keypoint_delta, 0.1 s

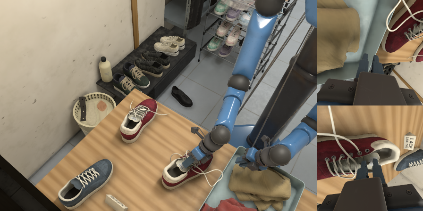R 144 1111 500, -50 86 -14, -62 -47 -63, 15. L 380 1118 511, -38 88 27, -78 -47 41, 13. Base. Camera 2039, 1 81 59, 100 -2 0

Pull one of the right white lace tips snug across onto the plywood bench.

R506508502499499500499499500 L500500500 B500500500
